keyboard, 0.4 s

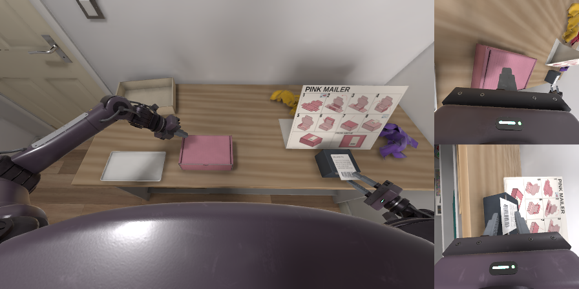R 571 620 192, -50 33 80, 0 -93 38, 35. L -147 570 378, 58 80 17, 78 -60 16, 0. Base. Head 0 60. Camera 1552, 0 87 50, 100 0 0

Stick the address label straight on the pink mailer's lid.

R> x33
